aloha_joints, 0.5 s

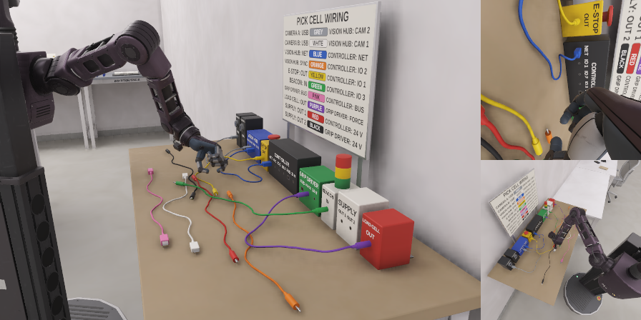R joints 46 122 -108 119 27 -70 91, 18 -605 46, -65 -24 -72, 35 -94 0, 11, tips 14 23 90, 15 56 92, 5 37 62, -8 34 55, -18 33 50. Torso joints 659. Base. Camera -1018 -849 417, 94 15 -30, 15 -99 -2
[0.809, 2.128, -1.888, 2.084, 0.473, -1.214, 1.596, 0.14, 0.014, 0.023, 0.090, 0.015, 0.056, 0.092, 0.005, 0.037, 0.062, -0.008, 0.034, 0.055, -0.018, 0.033, 0.050, 0.659, 0.000, 0.000, 0.000]

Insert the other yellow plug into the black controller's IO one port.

[0.826, 2.078, -2.006, 2.027, 0.389, -1.161, 1.683, 0.12, 0.014, 0.024, 0.090, 0.015, 0.056, 0.092, 0.005, 0.036, 0.062, -0.008, 0.034, 0.055, -0.018, 0.033, 0.049, 0.659, 0.000, 0.000, 0.000]
